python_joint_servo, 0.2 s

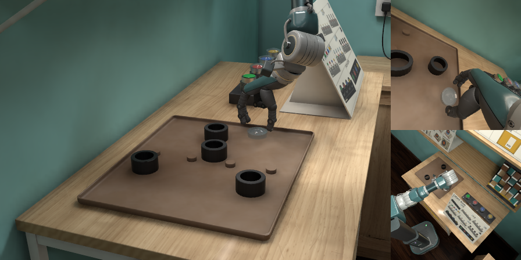R joints 17 110 -71 128 38 -66 150, 210 -518 39, 1 -1 -100, -11 -99 1, 58, tips 15 10 125, 24 83 126, 7 83 125, -10 40 66, -21 39 60. Torso joints 777. Base. Camera 1167 64 494, -71 -58 -39, -62 78 -3
arm.servo_j([0.295, 1.922, -1.245, 2.237, 0.660, -1.155, 2.611])
arm.gripper.move(0.058)
arm.move_thumb(0.015, 0.010, 0.125)
arm.move_index(0.024, 0.083, 0.126)
arm.move_middle(0.007, 0.083, 0.125)
arm.move_ring(-0.010, 0.040, 0.066)
arm.move_little(-0.021, 0.039, 0.060)
torso.move(0.777)
base.move(0.000, 0.000, 0.000)

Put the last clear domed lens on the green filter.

arm.servo_j([0.287, 1.884, -1.257, 2.212, 0.634, -1.159, 2.628])
arm.move_index(0.024, 0.084, 0.126)
arm.move_middle(0.007, 0.084, 0.125)
